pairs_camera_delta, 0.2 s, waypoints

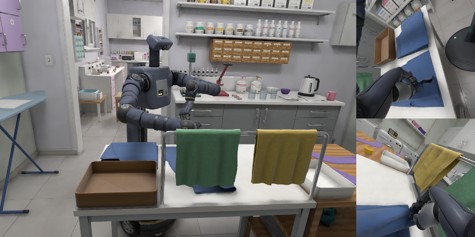R 185 207 1005, 24 93 26, 90 -11 -43, 0, tips 16 31 124, 22 46 124, 6 45 125, -12 47 122, -28 49 109. L 72 26 1369, 39 86 31, 76 -50 42, 0, tips 16 -55 121, 21 -69 126, 4 -70 125, -13 -65 121, -28 -66 109. Base. Camera 614, 4 -95 -31

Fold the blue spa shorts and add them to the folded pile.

R: position x=+14 y=-10 z=+0 rotation rx=+0.1 ry=-0.1 rz=+0.3 thumb thumb_x=+3 thumb_y=+29 thumb_z=-12 index index_x=-3 index_y=-15 index_z=-8 middle middle_x=-1 middle_y=-7 middle_z=-4 ring ring_x=+0 ring_y=+0 ring_z=+0 little little_x=+0 little_y=+0 little_z=+0 | L: position x=+25 y=-13 z=+1 rotation rx=+0.4 ry=-0.7 rz=+0.4 thumb thumb_x=+3 thumb_y=-20 thumb_z=-12 index index_x=-1 index_y=+17 index_z=-5 middle middle_x=+0 middle_y=+8 middle_z=-3 ring ring_x=+0 ring_y=-1 ring_z=+1 little little_x=+0 little_y=+0 little_z=+0 | base forward=+0 left=+0 turn_left=+0.0
